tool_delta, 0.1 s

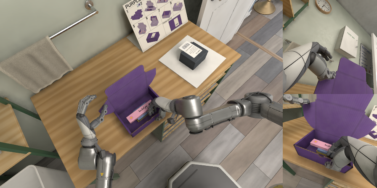R -5 758 255, -31 92 -24, -62 0 79, 22, tips 15 31 134, 25 69 135, 7 70 135, -12 70 132. L -230 593 262, 46 5 89, 59 72 -35, 49, tips 13 -18 134, 25 -83 135, 7 -84 135, -11 -85 132. Base. Camera 1627, -8 89 44, 100 9 0

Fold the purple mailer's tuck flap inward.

R500503500500500500492t501504500i500495500m500496500r500494500 L509504531505503503500t500500500i500500500m500500500r500500500 B500500500
